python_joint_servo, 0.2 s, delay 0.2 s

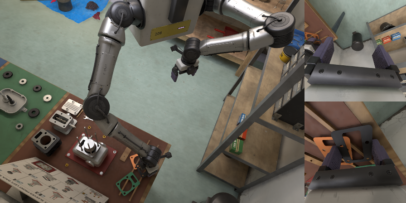R joints 52 37 -88 72 67 -63 126, 516 -279 21, -3 0 -100, 100 7 -3, 73. L joints 107 7 -116 138 -97 62 -52, 250 12 319, 0 0 -100, 0 100 0, 94. Torso joints 519. Base. Camera 774 -526 1164, -44 33 -84, 44 89 12
right.servo_j([0.913, 0.654, -1.543, 1.258, 1.176, -1.094, 2.192])
right.gripper.move(0.073)
left.servo_j([1.865, 0.128, -2.031, 2.411, -1.685, 1.075, -0.899])
left.gripper.move(0.094)
torso.move(0.519)
base.move(0.000, 0.000, 0.000)

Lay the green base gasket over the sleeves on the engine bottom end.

right.servo_j([0.959, 0.770, -1.592, 1.494, 1.148, -1.128, 2.138])
right.gripper.move(0.071)
left.servo_j([1.864, 0.127, -2.031, 2.412, -1.685, 1.074, -0.897])
